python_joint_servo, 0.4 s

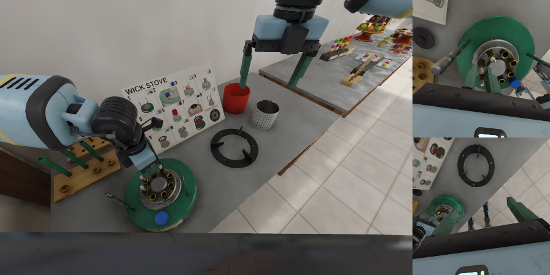R joints 142 30 -93 89 -66 101 -119, 499 -146 373, 0 0 -100, 0 -100 0, 110. L joints 134 44 -116 128 -86 73 34, 387 184 145, -1 1 -100, -71 -70 0, 20. Torso joints 421. Base. Camera 183 1 544, 64 0 -77, 1 -100 0
right.servo_j([2.484, 0.530, -1.619, 1.561, -1.160, 1.763, -2.082])
right.gripper.move(0.110)
left.servo_j([2.339, 0.776, -2.017, 2.231, -1.507, 1.270, 0.597])
left.gripper.move(0.020)
torso.move(0.421)
base.move(0.000, 0.000, 0.000)

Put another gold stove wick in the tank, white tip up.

right.servo_j([2.484, 0.529, -1.619, 1.560, -1.160, 1.763, -2.081])
left.servo_j([2.401, 0.855, -1.976, 2.224, -1.425, 1.344, 0.505])
left.gripper.move(0.023)
